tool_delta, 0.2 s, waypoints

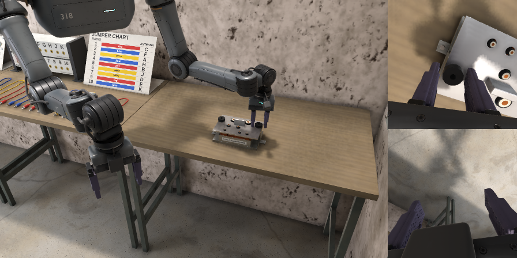R -204 556 603, 0 100 0, -90 0 -43, 94. L 244 696 1098, 0 100 0, -99 0 17, 39. Base. Camera 775, -1 55 84, 100 3 0

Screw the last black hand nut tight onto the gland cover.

R500500500 L500500500500500500461 B500500500
